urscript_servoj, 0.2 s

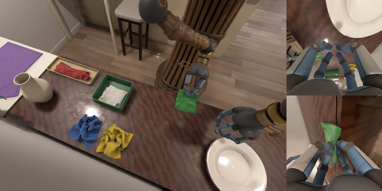R joints 6 84 -135 122 20 -94 4, 564 23 34, 77 -1 -64, -44 71 -54, 4, tips 0 -11 180, 13 3 182, 3 13 182, -10 -1 183. L joints 46 85 -103 92 93 -61 -93, 756 188 116, 9 -30 -95, 73 67 -14, 24, tips 0 22 179, 22 0 179, 0 -22 179, -22 0 179. Torso joints 353. Base. Camera 1036 -112 745, -44 -15 -88, -35 93 2
servoj([0.1132, 1.4683, -2.3491, 2.1363, 0.3458, -1.6420, 0.0683]) # right
rq_move(249) # right
set_thumb([0.000, -0.011, 0.180]) # right
set_index([0.013, 0.003, 0.182]) # right
set_middle([0.003, 0.013, 0.182]) # right
set_ring([-0.010, -0.001, 0.183]) # right
servoj([0.8063, 1.4875, -1.7985, 1.5989, 1.6318, -1.0596, -1.6290]) # left
rq_move(224) # left
set_thumb([0.000, 0.022, 0.179]) # left
set_index([0.022, 0.000, 0.179]) # left
set_middle([0.000, -0.022, 0.179]) # left
set_ring([-0.022, 0.000, 0.179]) # left
set_torso([0.353])
set_base([0.000, 0.000, 0.0000])

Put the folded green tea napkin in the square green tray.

servoj([0.1598, 1.5221, -2.2895, 2.1699, 0.4357, -1.5756, 0.0100]) # right
rq_move(255) # right
set_thumb([0.000, -0.002, 0.176]) # right
set_index([0.000, 0.000, 0.176]) # right
set_middle([0.000, 0.001, 0.175]) # right
set_ring([0.002, 0.000, 0.176]) # right
rq_move(223) # left
set_base([0.000, 0.000, 0.0001])
